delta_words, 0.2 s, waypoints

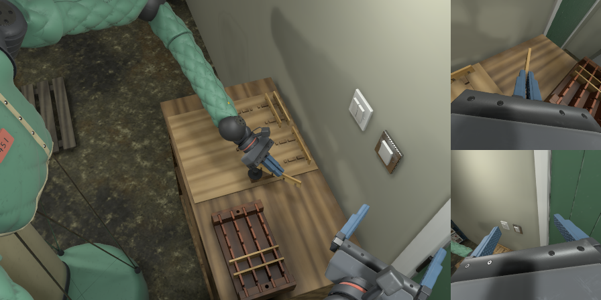R 262 593 266, 63 12 76, 77 -7 -63, 110. L 175 1156 737, 72 52 -46, -53 0 -85, 4. Camera 1285, 0 81 58, 100 0 0

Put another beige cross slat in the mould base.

R right 0 tipaway 0 L left 16 near 39 ccw 10 close 4
